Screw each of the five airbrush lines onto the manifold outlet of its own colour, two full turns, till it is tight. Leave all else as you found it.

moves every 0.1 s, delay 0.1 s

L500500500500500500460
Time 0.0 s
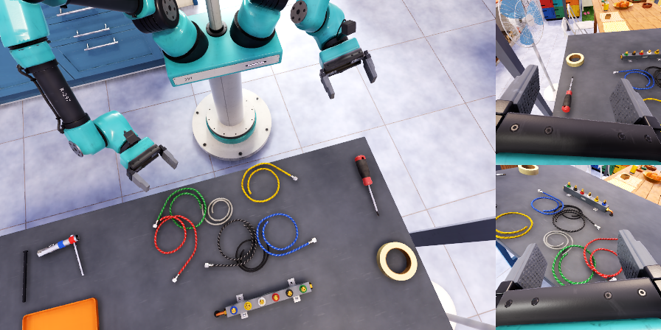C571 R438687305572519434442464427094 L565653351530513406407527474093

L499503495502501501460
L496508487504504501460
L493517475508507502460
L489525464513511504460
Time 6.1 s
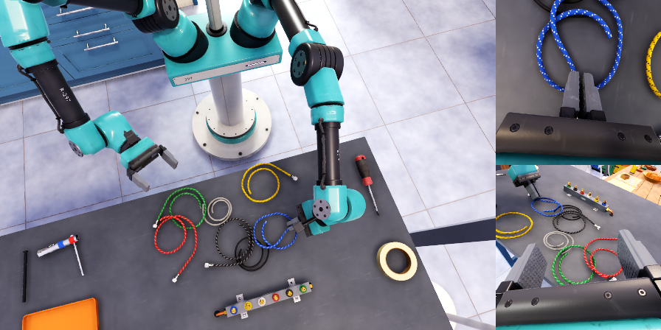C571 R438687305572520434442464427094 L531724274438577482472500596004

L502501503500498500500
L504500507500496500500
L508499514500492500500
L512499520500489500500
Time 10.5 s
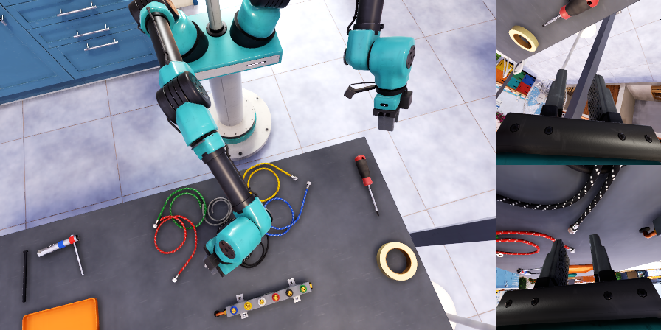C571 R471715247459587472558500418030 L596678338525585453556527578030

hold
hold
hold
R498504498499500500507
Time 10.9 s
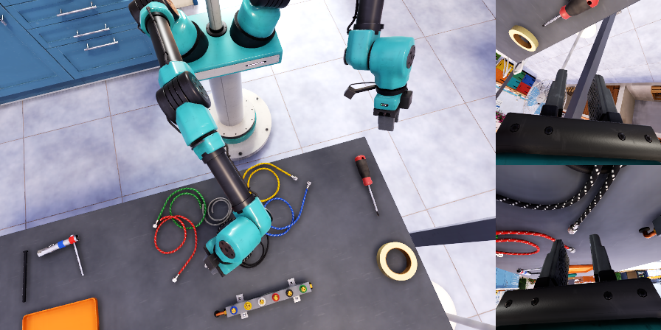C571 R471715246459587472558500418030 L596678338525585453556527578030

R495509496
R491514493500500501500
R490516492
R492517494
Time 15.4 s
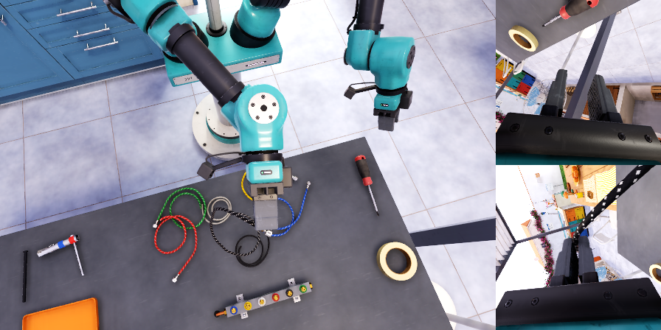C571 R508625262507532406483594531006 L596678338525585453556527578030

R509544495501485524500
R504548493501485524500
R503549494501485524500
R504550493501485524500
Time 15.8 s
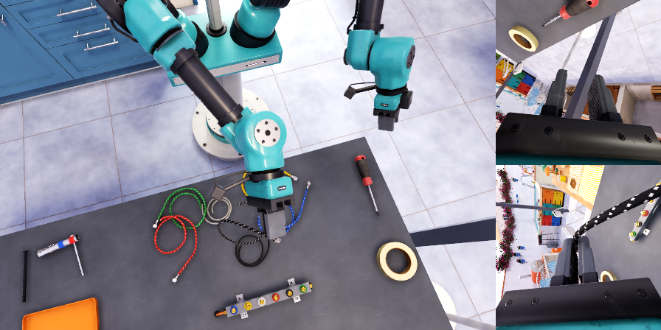C571 R511646259515538409444579524006 L596678338525585453556527578030

R503550493500484523500
R504551494500484523500
R504551494500483523500
R504552493500482522500
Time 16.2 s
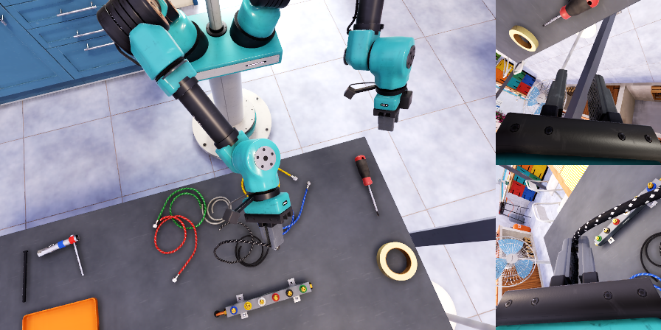C571 R513668256522545413415553506006 L596678338525585453556527578030

R504552492499482521500
R506549487497483521500
R509547481495483521500
R512540474492484518500
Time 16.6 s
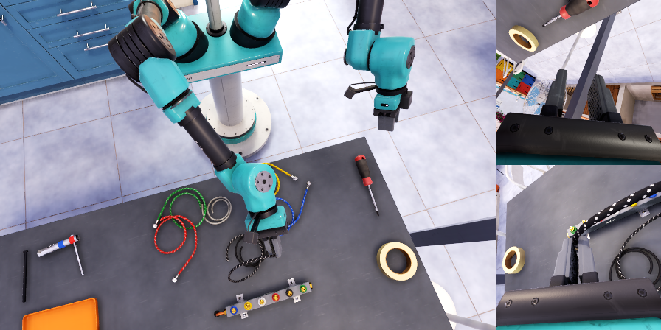C571 R516691250528550418404522481006 L596678338525585453556527578030

R514534469491486516500
R512528470493490511500
R510521475495494507500
R506513483497497503500
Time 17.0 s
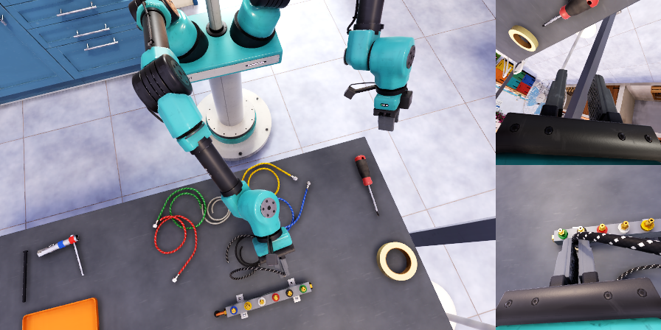C571 R521704238532547418407501464006 L596678338525585453556527578030

R504506491
R502501496
hold
R500499500
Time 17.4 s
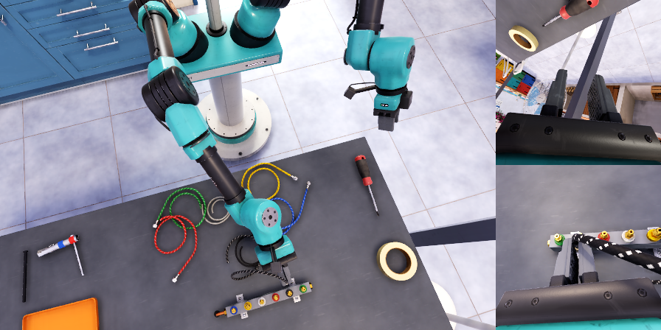C571 R522705235533547418407500463006 L596678338525585453556527578030

hold
R500500499
R501501496
R503503492500499501500
R505504487501498501500
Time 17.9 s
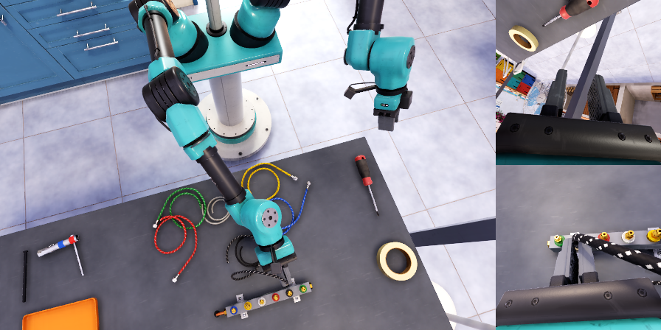C571 R523706234533547418407500463006 L596678338525585453556527578030

R507506484
R506507486501499500500
R504508491501499501500
R502506495
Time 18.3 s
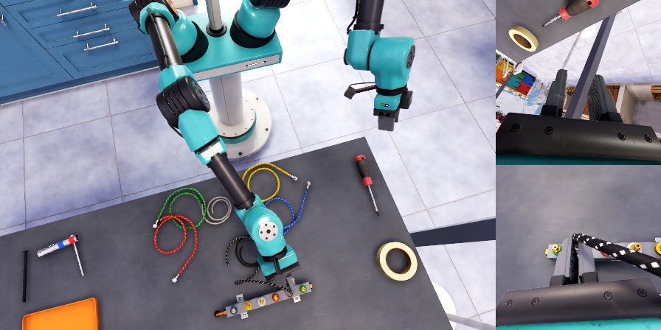C571 R525708228535549420408500460006 L596678338525585453556527578030

R502505498500500500500
hold
hold
hold
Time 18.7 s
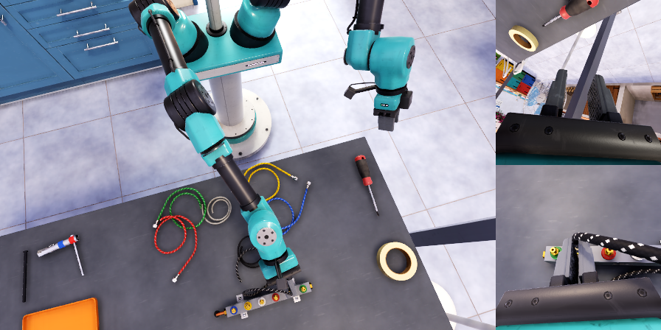C571 R525710227535549420408500460006 L596678338525585453556527578030

hold
hold
hold
R500502500
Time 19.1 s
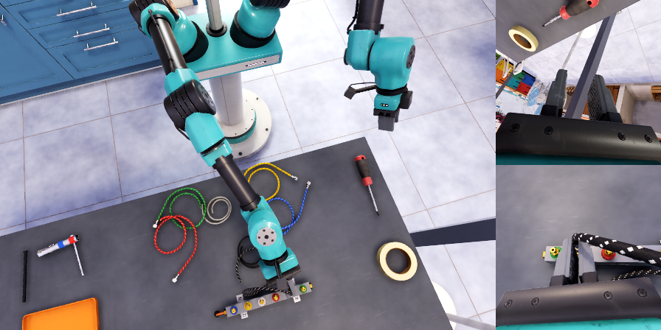C571 R525710227535549420408500460006 L596678338525585453556527578030

R500503500
R500504500
R500504500
R500504500
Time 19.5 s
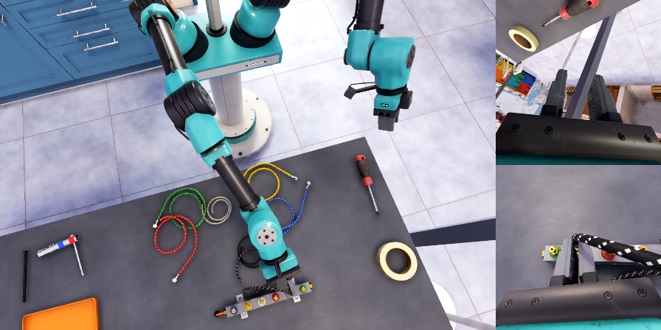C571 R525711227535549420408500460006 L596678338525585453556527578030

R500503500
R500503500500504500500
R500503501500507500500
R500503501500505500500
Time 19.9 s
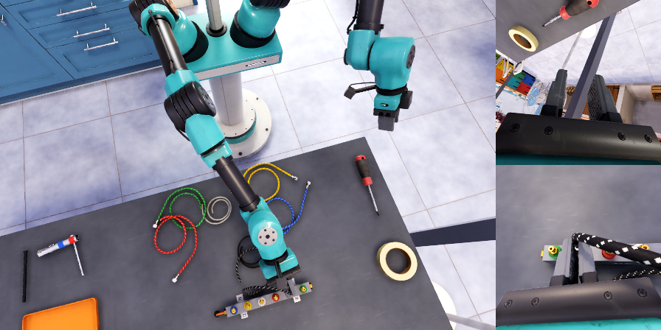C571 R525712227532548418407500464006 L596678338525585453556527578030

hold
hold
hold
hold
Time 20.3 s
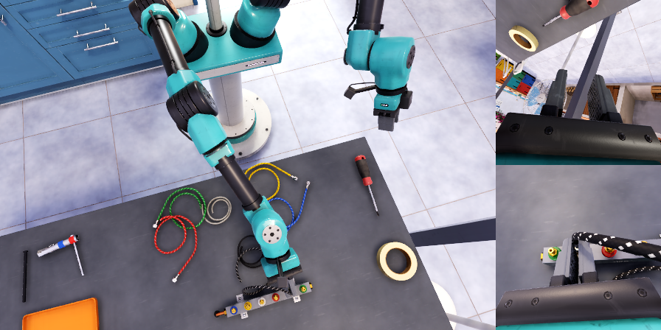C571 R526712227529548417406500467006 L596678338525585453556527578030

R500500500
R500498500
hold
hold
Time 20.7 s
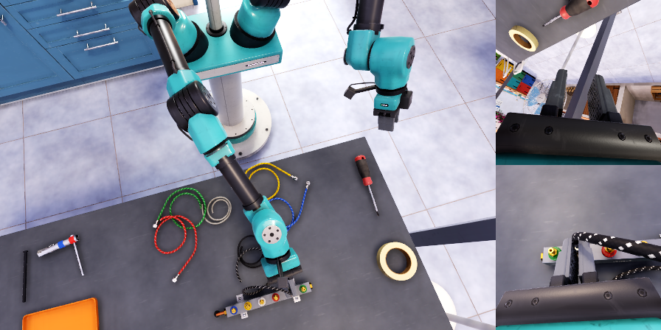C571 R525712227529549418406500466006 L596678338525585453556527578030

hold
hold
R500497500500500500500
hold
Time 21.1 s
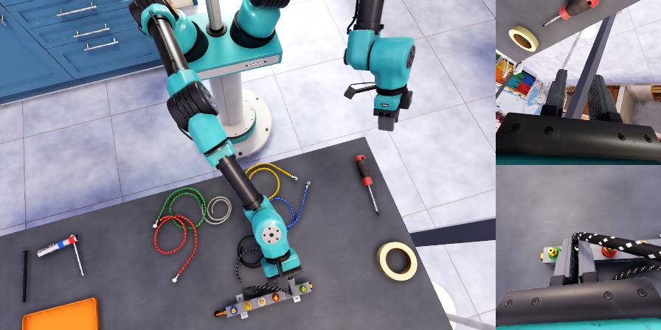C571 R525712227529549418406500466006 L596678338525585453556527578030

hold
hold
hold
hold
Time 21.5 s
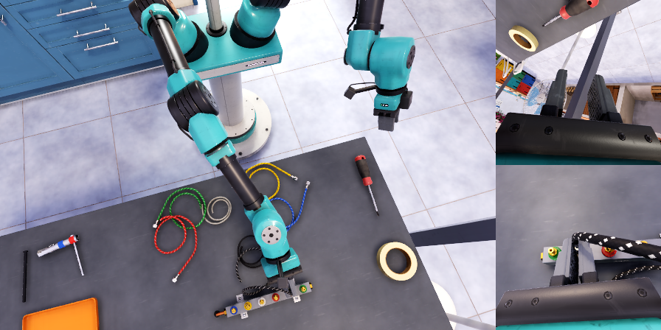C571 R525712227529549418406500466006 L596678338525585453556527578030

R500499500500507500500
R500501500500514500500
R500501500499516500500
R501501500500514500500
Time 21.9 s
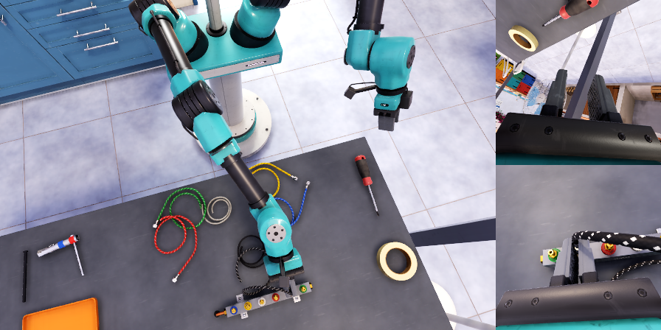C571 R526712227518549415402500480006 L596678338525585453556527578030

R500501500500509500500 L500500500
hold
hold
R500501500500500500512
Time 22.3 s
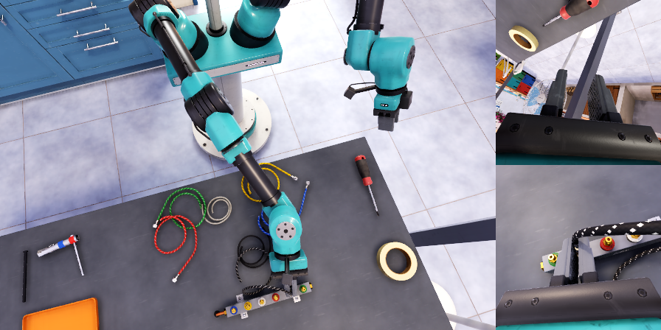C571 R526712227509549413400500490006 L596678338525585453556527578030

hold
hold
R500501500
hold
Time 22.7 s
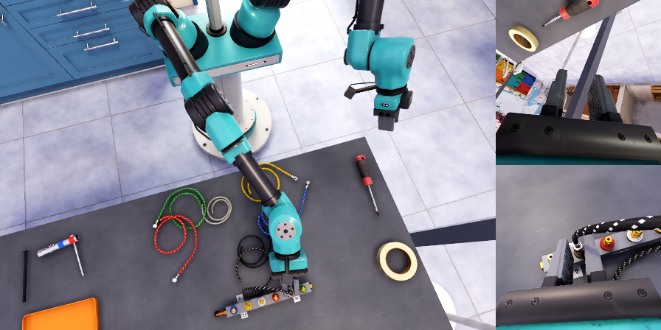C571 R526712227509549413400500490018 L596678338525585453556527578030

R499500499497498499500
R500499498495495499500
R500499498494493499500
R501499498493492499500
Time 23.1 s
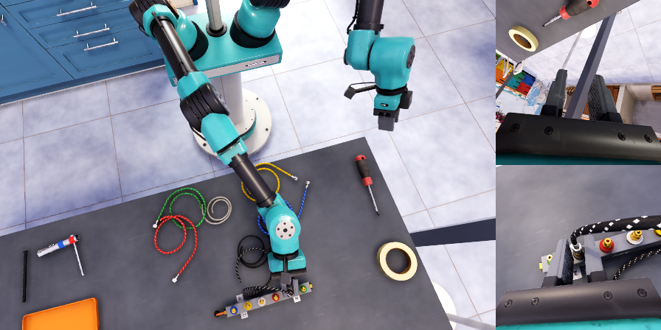C571 R526712227513544411401500485018 L596678338525585453556527578030

R499499497493492498500
R501499498493492498500
R500499498494492498500
R500500499495494498500
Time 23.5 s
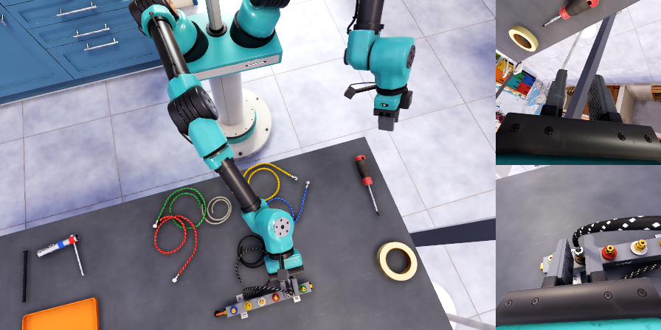C571 R526711226524534409403500474018 L596678338525585453556527578030

R496500498
R495500497500498500500
R496500493500499500500
R499500489
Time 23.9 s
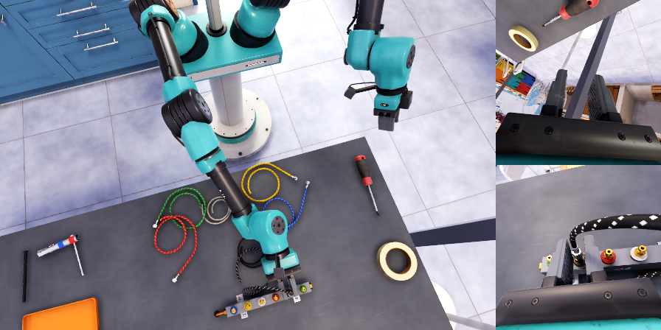C571 R525711226529531410405500469019 L596678338525585453556527578030

R500501487
R501501489 L500500500
R505501495
R509500501
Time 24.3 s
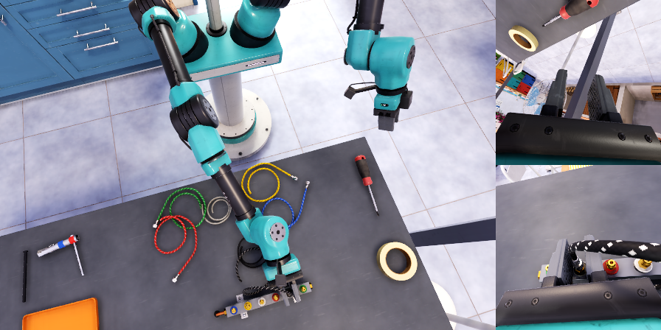C571 R527712222529531410405501469018 L596678338525585453556527578030

R508500506 L500500500
R501499509
R499499512 L500500500
R498499511
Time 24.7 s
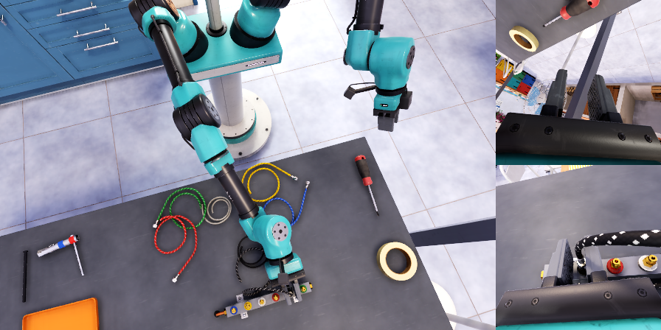C571 R527712224528531409404500470018 L596678338525585453556527578030

R494500506
R490500499
R492500493
R499500490 L500500500
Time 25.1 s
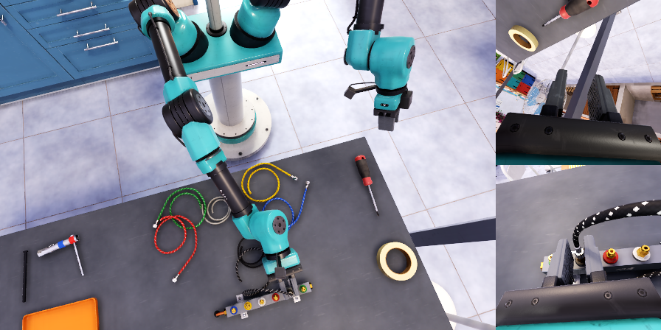C571 R525712226529531409405500470019 L596678338525585453556527578030

R500500487
R501500489 L501500500
R506500495
R510500501 L500500500
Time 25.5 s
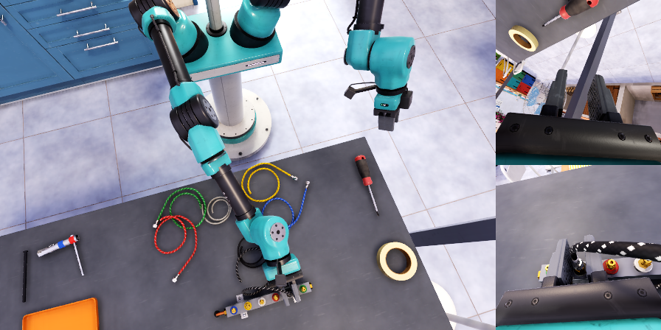C571 R527712222529531410405500470018 L597678338525585453556527578030

R507501506
R501500509
R499499512 L500500500
R498499511
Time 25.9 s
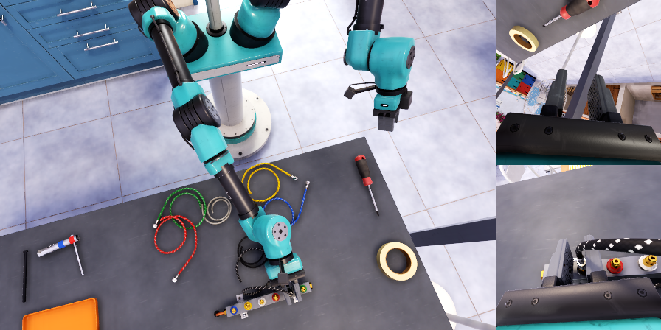C571 R527712224528531409404500470019 L596678338525585453556527578030

R494499506
R490500499
R492500493 L500500500
R499501490
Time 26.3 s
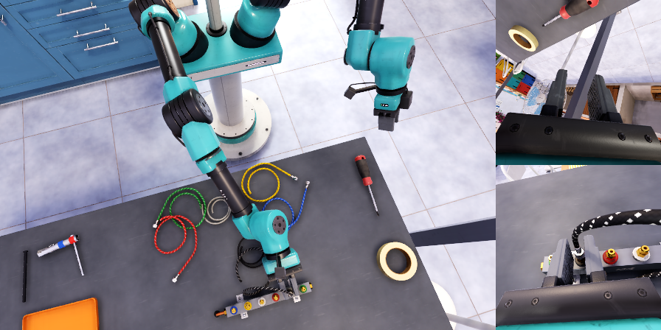C571 R525711226529531409405500470019 L596678338525585453556527579030

R500501488 L500500500
R501501489
R506501494
R510500501
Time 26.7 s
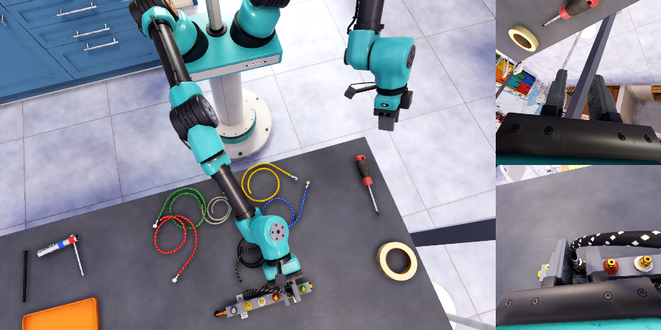C571 R527712222529531410405500470018 L596678338525585453556527578030

R508500507
R501499509 L500500500
R499499512
R498499512 L500500500
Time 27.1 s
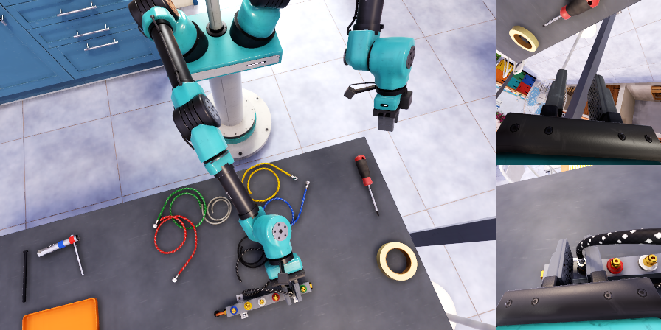C571 R527712224528531409404500471019 L596678338525585453556527578030

R494500506
R490500499
R493500492
R499501490 L500500500
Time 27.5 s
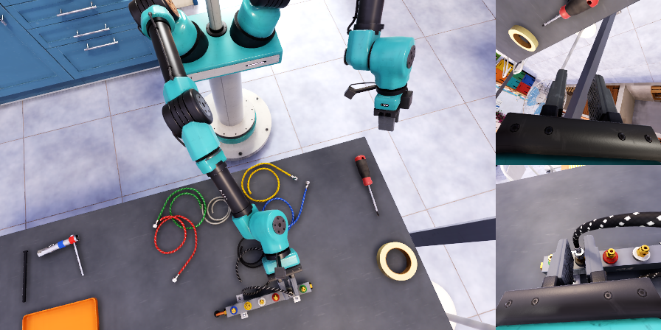C571 R525712226529531409405500470019 L596678338525585453556527578030

R500501488
R501500489
R506500494 L500500500
R510501500
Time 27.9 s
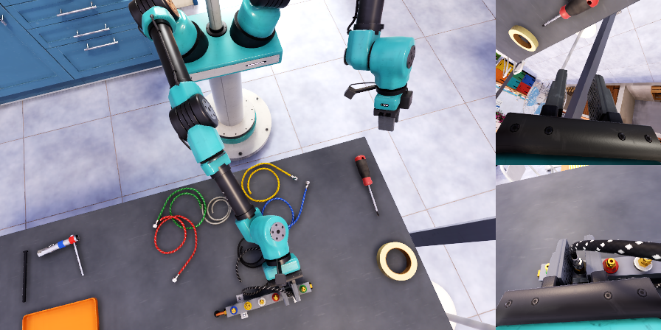C571 R527712222529531410405500470018 L596678338525585453556527578030

R508500507
R501499509 L500500500
R500499510
R500500507
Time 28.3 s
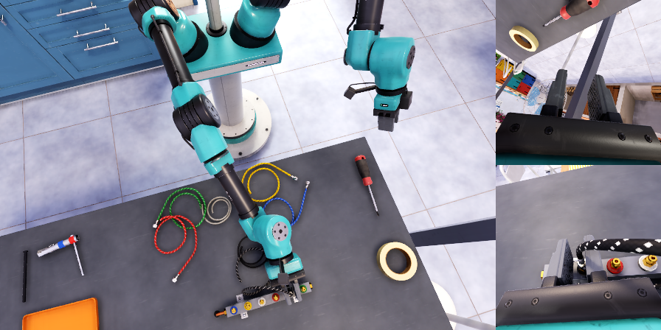C571 R527712224528531409404500470018 L596678338525585453556527578030

R499500502 L500500500
R497499499
hold
L500500500
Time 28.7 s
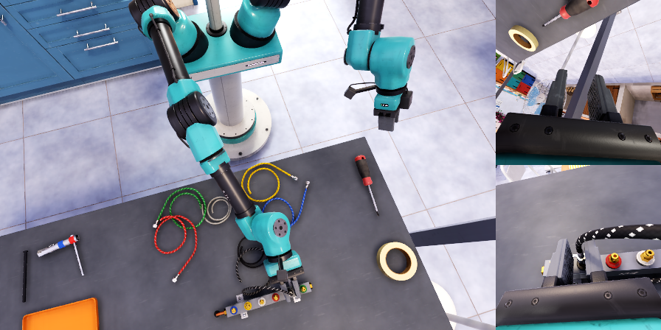C571 R527711224529531409405500470018 L596678338525585453556527579030

hold
hold
hold
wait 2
R501500500500499500500
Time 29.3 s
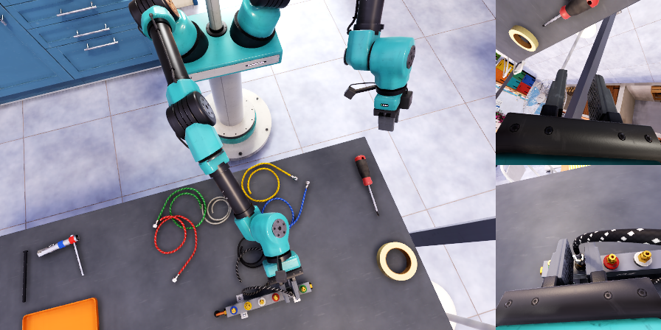C571 R526711224529531409405500470018 L596678338525585453556527578030

R501499500500496500500
R500500500500493500500
hold
hold
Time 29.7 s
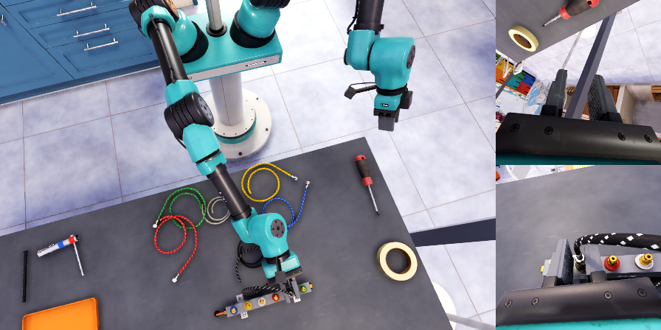C571 R526711224534531411407500464018 L596678338525585453556527578030

R502500500500499500500
hold
hold
R500500500500500500482
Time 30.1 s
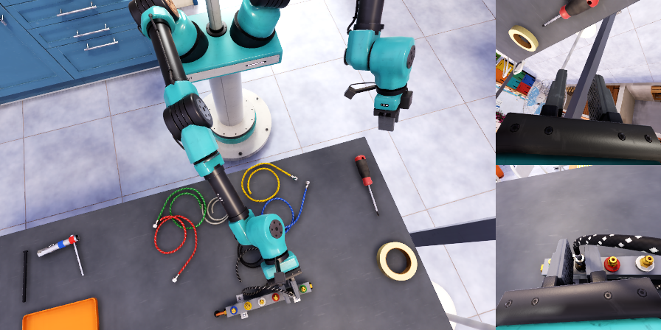C571 R527711224535531412407500463018 L596678338525585453556527578030

hold
hold
hold
hold
R500500500500503500500
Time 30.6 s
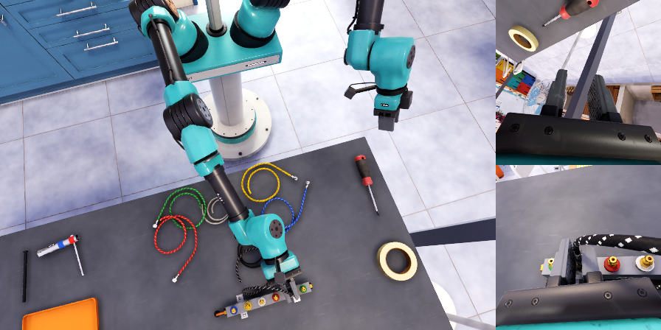C571 R527711224535531412407500463012 L596678338525585453556527578030

R499500500500506500500
R499500500500512500500
R498500500500517500500
R498500500500516500500
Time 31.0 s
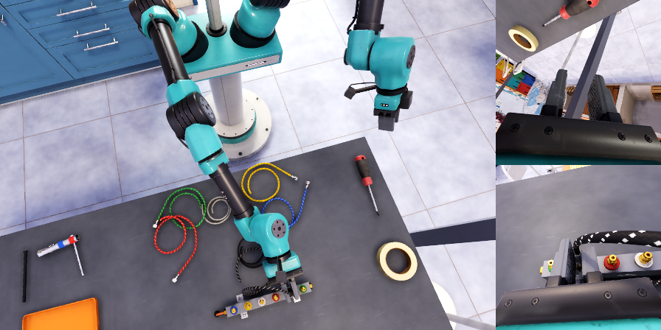C571 R526711224523531408403500476012 L596678338525585453556527578030

R499501500500512500500
R499501500501507500500
hold
hold
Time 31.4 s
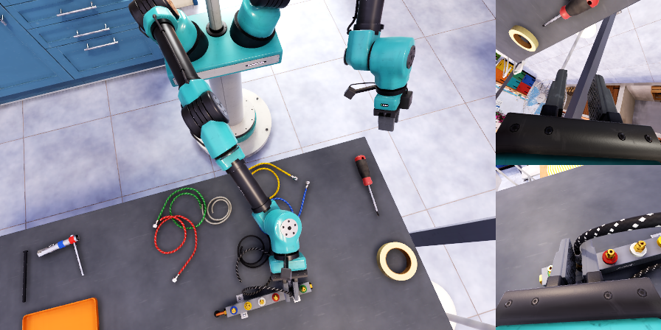C571 R526711224510531406401500489012 L596678338525585453556527578030

hold
R499501501500501500510
R499501501500501500506
hold
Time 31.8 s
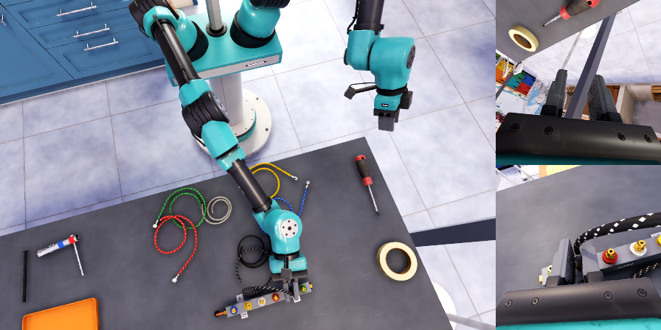C571 R526712224509531405401500490021 L596678338525585453556527578030

R500499500
R501499499500496499500
R501499499499489499500
R501499500499483500500
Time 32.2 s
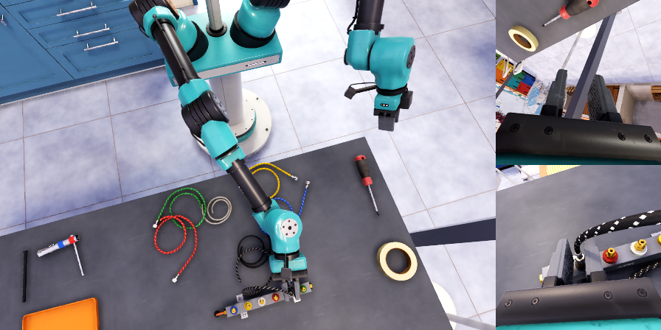C571 R526711224514531406401500486018 L596678338525585453556527578030

R502499501500481500500
R501501500501485500500
hold
R500502500
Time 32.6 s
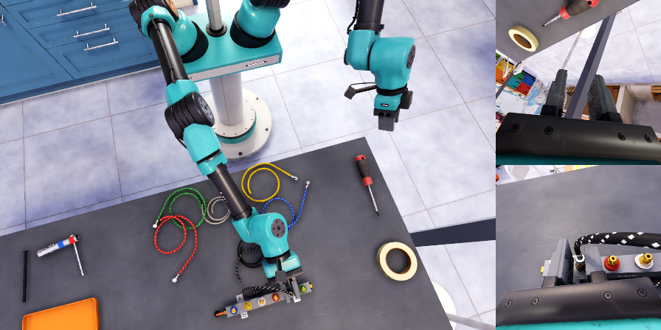C571 R527711224534531411407500464018 L596678338525585453556527578030

hold
hold
hold
R500500500500499500482
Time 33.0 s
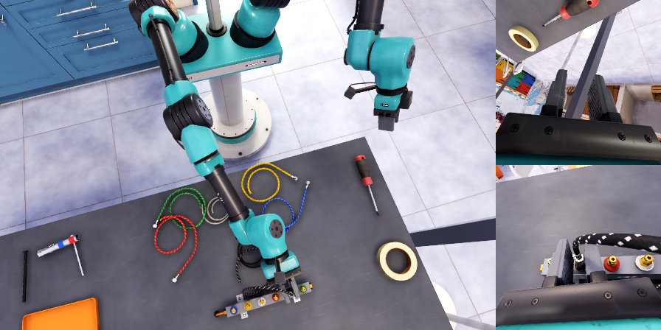C571 R527712224534531411407500464018 L596678338525585453556527578030

hold
hold
hold
R500499500500501500500
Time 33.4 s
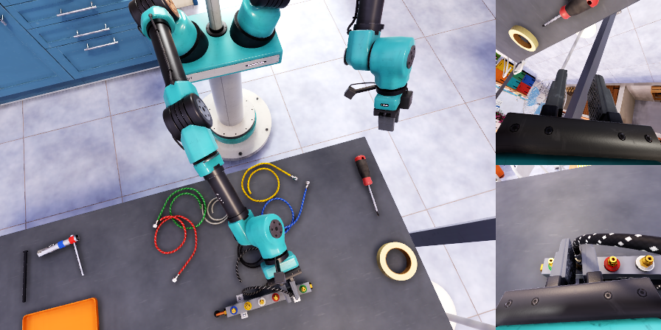C571 R527712224535531412407500463012 L596678338525585453556527578030

R500499500500503500500
R500499500500506500500
R499499500500512500500
R498500500500517500500
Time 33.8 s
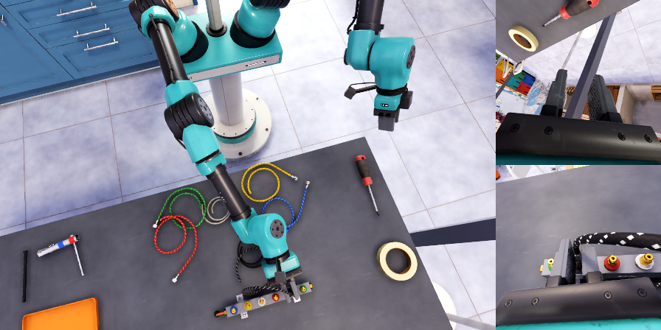C571 R527712224529531410405500469012 L596678338525585453556527578030

R498500500500516500500
R499500500500512500500
R499500500500507500500
hold
